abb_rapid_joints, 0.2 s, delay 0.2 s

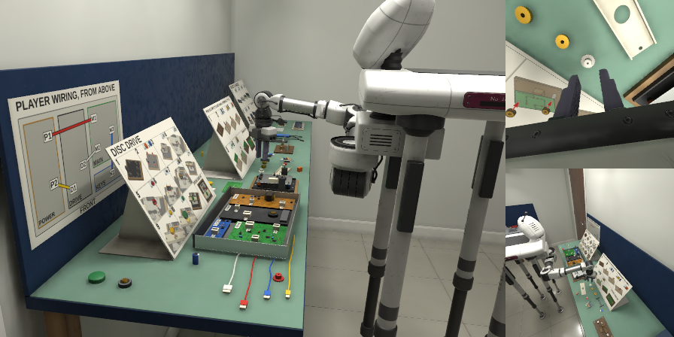R joints 98 107 -84 92 -73 95 119, 579 -406 889, 0 1 -100, -83 56 0, 27. Torso joints 481. Base. Camera 285 1098 1312, 20 -93 -30, -97 -22 2
MoveAbsJ [98.3,106.5,-83.6,91.9,-72.7,95.4,119.1], vmax, fine, tool0;
g_MoveTo 27.3;
Set_torso [481.3];
Set_base [0.0,0.0,0.0];

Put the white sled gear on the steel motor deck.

MoveAbsJ [98.0,105.8,-85.1,92.1,-74.0,94.0,121.1], vmax, fine, tool0;
